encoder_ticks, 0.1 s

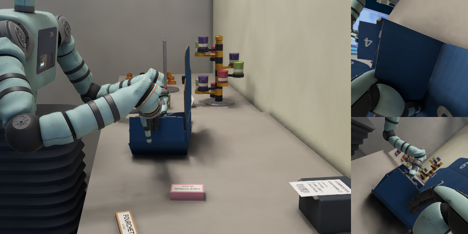R joints 27 48 -12 103 125 -92 -29, 443 -204 102, 2 28 -96, 9 96 28, 47, tips 13 10 105, 18 69 105, 3 70 105. L joints 20 28 -12 106 82 -83 -56, 485 162 17, 51 -4 -86, 6 100 0, 0, tips 14 -33 104, 17 -42 105, 5 -43 104. Torso joints 228. Base. Camera 561 -1439 464, -4 97 -25, 100 4 -2
2359,2595,1917,3217,3470,1000,1714,47,13,10,105,18,69,105,3,70,105,2279,2368,1912,3254,2978,1103,1415,0,14,-33,104,17,-42,105,5,-43,104,228,0,0,2048

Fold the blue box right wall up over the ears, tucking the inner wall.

2364,2590,1913,3217,3464,1004,1716,47,13,10,105,18,70,106,3,70,105,2257,2353,1919,3253,2948,1140,1362,1,18,-67,84,16,-20,92,4,-35,100,227,0,0,2048
